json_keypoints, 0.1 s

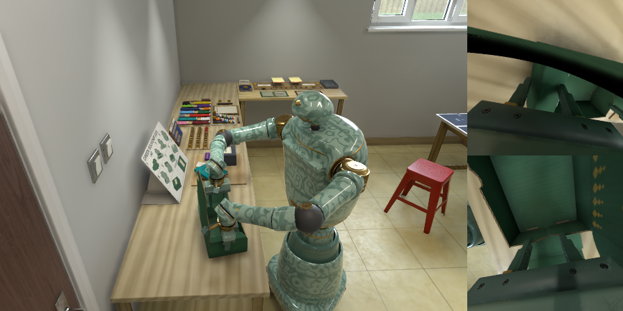R 499 -108 80, -1 0 -100, 99 -16 -1, 54. L 547 107 64, -4 -26 -96, -15 -95 27, 54. Base. Camera 862 958 990, -33 -80 -50, -92 38 0
{"right": {"points": [500.3, -107.4, 200.1, 462.3, -101.8, 80.5, 535.5, -113.7, 79.7]}, "left": {"points": [552.6, 138.7, 179.8, 541.8, 72.1, 73.9, 552.6, 142.3, 54.3]}, "base": [0.0, 0.0, 0.000]}

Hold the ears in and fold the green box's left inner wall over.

{"right": {"points": [499.8, -108.1, 190.1, 462.5, -103.5, 70.3, 535.4, -115.4, 70.0]}, "left": {"points": [550.0, 117.2, 168.1, 542.5, 67.2, 53.2, 553.7, 139.6, 44.6]}}
